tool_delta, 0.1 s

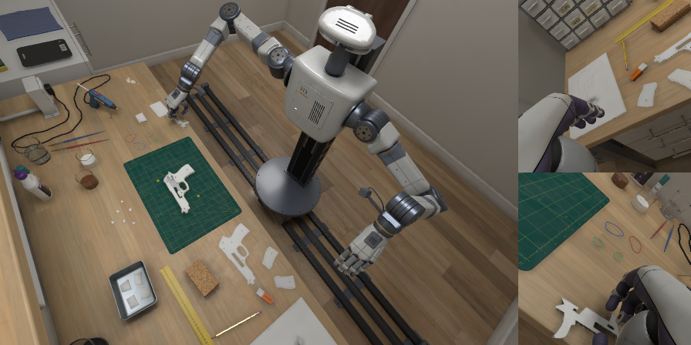R -279 916 867, 1 100 0, -76 1 -65, 15, tips 17 26 107, 17 68 107, 6 44 74, -10 40 66, -21 39 60. L 372 759 206, 0 100 0, 70 0 71, 96, tips 15 12 123, 21 -106 124, 4 -106 125, -13 -107 122, -28 -104 102. Base. Camera 948, 10 84 53, 99 -12 0

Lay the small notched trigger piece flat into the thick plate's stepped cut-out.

R504509516499499499500i500500500m500500500r500501500l500500500 L500500500 B500500500
